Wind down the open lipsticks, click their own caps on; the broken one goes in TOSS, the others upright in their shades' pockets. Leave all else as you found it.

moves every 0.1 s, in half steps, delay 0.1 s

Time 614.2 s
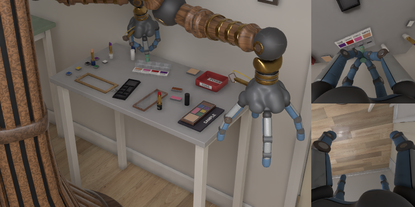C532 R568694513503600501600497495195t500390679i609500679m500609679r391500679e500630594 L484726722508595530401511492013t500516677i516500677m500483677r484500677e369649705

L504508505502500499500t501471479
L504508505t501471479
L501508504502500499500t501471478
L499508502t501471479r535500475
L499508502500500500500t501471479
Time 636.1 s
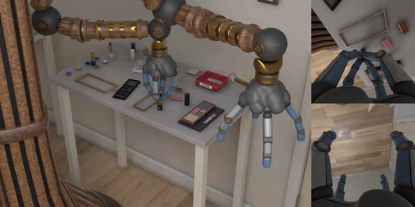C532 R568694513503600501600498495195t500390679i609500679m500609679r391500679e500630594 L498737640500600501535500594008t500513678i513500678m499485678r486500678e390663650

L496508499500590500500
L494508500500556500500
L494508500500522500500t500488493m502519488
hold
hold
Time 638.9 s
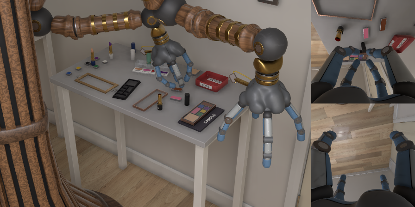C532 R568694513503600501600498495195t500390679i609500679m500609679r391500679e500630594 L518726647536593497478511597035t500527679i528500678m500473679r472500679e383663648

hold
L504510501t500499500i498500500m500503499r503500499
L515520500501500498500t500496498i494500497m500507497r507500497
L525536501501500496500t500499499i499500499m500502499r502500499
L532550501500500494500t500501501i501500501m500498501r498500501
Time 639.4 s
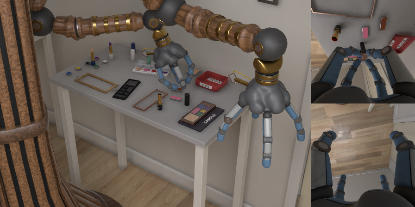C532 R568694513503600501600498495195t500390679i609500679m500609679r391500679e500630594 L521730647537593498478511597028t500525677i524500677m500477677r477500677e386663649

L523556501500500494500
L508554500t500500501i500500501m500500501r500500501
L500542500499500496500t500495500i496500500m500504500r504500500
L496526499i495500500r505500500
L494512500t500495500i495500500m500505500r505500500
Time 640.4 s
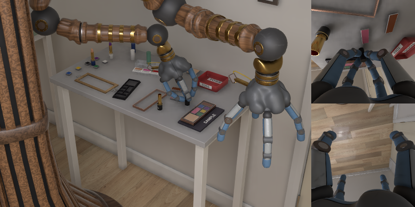C532 R568694513503600501600498495195t500390679i609500679m500609679r391500679e500630594 L525742648540592497478512597017t500517680i520500680m500480680r480500680e388663650

L496502499t500479485i467500478m500532478r533500477
L496490499t500475481i462501472m500538472r538500472
L493476498500498500500t500481487i469501479m500532479r530499480
L477458494496492501500r529498481
L455446491492484500500e497500490
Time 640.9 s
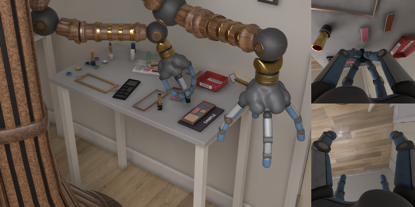C532 R568694513503600501600498495195t500390679i609500679m500609679r391500679e500630594 L524738647540592498477513596014t500515677i518500678m500482678r484501677e387663650

L429446486491476497500t500480486i468500477m499533477r530498479e465498473
L409448484487470491500t500477484i464500473m499536473r534498476
L403462477487470485500t500474481i461500469m499540469r537498472
L408476480490472482500t500473480i459500467m500542467r539498470
L421486482494478479500t500473481i459500468
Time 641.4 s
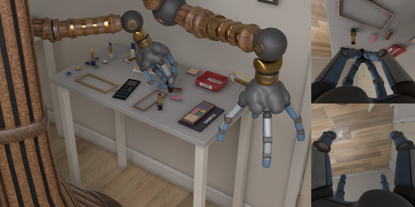C532 R567694513503600501600498495195t500390679i609500679m500609679r391500679e500630594 L504724644547588499456525586013t500515677i517499678m500482678r484501677e365660637

L437494486496482480500
L457504488498488486500
L474510491498496492500e505506511
L486508496e525516522
L491506498r538497471e535518519
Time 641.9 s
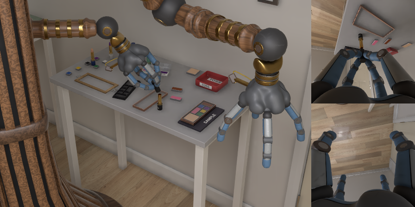C532 R568694513502600501600498495195t500390679i609500679m500609679r391500679e500630594 L493723640558582501451534580013t500515677i517499678m500482678r484501677e344652628

Le538518516
hold
hold
L496506499499500498500
L494510502498500494500
L492514502496502493500
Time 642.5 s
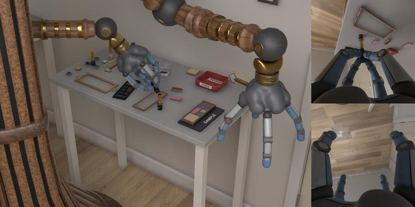C532 R568694513503600501600498495195t500390679i609500679m500609679r391500679e500630594 L492724640559581501451535580013t500515677i517499678m500482678r484501677e343652628

L492514502495502491500
L495512504
L498510501r538496471
L502508499
L504506499
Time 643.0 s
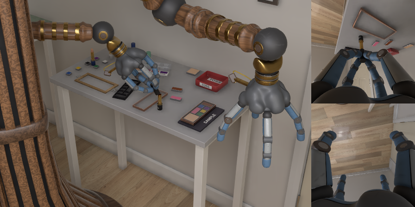C532 R568694513503600501600498495195t500390679i609500679m500609679r391500679e500630594 L492726641562578499454538580013t500515677i517499678m501482678r484501677e341651629

L504504499
L503502497
L505500496500500508500
L510500497502500520500
L512498498505500530500
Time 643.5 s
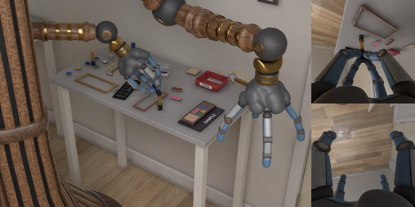C532 R568694513503600501600497495195t500390679i609500679m500609679r391500679e500630594 L494726640559581499452536580013t500515677i517499678m501482678r484500677e344653630

L512498498505500532500
L510500499505500532500i459500467m499542466r538496472
L508504500505500530500
L506506498504500526500
L506508498503500522500
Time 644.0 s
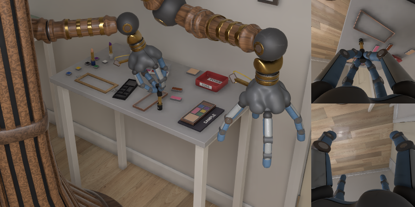C532 R568694513503600501600498495195t500390679i609500679m500609679r391500679e500630594 L497727640534594503444518581013t500515677i517499678m500482678r484500677e361659636

L502506499502500514500
hold
hold
L498504499498502501500
L499510498499502504500r537495472
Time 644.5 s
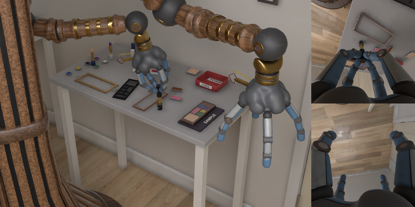C532 R568694513503600501600498495195t500390679i609500679m500609679r391500679e500630594 L497727640526596505443512581013t500515677i517499678m500482678r484500677e369661639

L502518499500502508500
L500526500
L498530499
L496526499
L496522499
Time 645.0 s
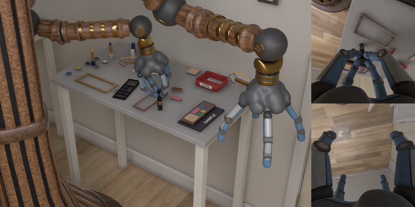C532 R568694513503600501600498495195t500390679i609500679m500609679r391500679e500630594 L498734640522597504443509582013t500515677i517499678m500482678r484500677e373662641

L496518499
L498516499
L498516499t501479486i465500474m499537473r531495479
L496518499t501480487i466500475m500536474r530495480
L496518499t501477484i462500471m500540469r534495476
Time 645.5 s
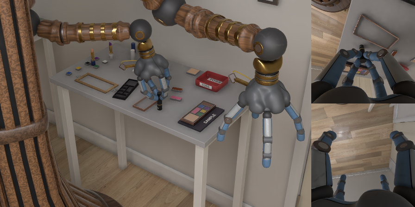C532 R568694513503600501600497495195t500390679i609500679m500609679r391500679e500630594 L498736640522597504443509582013t500515677i517499678m500482678r483500677e373662641

L496516499t501474481i459500467m500543464r537495472
Lt500473481i460501468m500541468r540500469
hold
L496512499
L496496499
L501476504498498501500
L520458519496492495500
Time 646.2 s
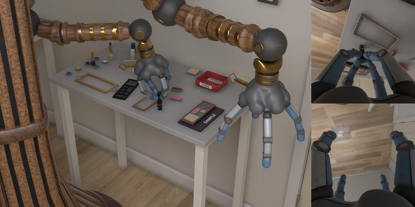C532 R568694513503600501600498495195t500390679i609500679m500609679r391500679e500630594 L498735640522597504443509582013t500515677i517499678m500482678r484501677e373662641

L538454536495486491500
L548464548492478488500
L557472556489470485500
L564478560489466485500
L567484561490466486500
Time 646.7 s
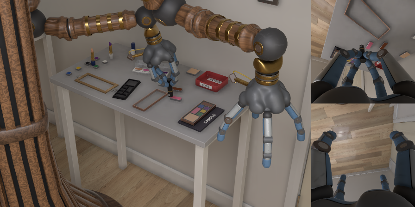C532 R568694513503600501600497495195t500390679i609500679m500609679r391500679e500630594 L509725650530595503431520570013t500515677i517499678m500482678r484501677e379663644

L569488563491464490500
L572490566493462492500
L572492566494462495500
L570496565497462497500
L569500563501464498500
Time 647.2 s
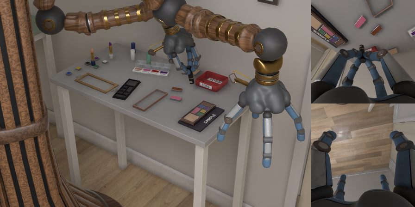C532 R568694513503600501600497495195t500390679i609500679m500609679r391500679e500630594 L530721668536593507414530540013t500515677i517499678m500482678r484501677e395663654

L568506559506464500500
L562516554506470500500
L551524545506478500500
L528526529504488501500
L509522510
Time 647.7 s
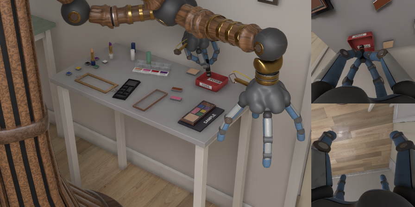C532 R568694513503600501600498495195t500390679i609500679m500609679r391500679e500630594 L549725685531593522405529512013t500515677i517499678m500482678r484501677e418658665

L498516501
L496508499501502498500
hold
hold
hold
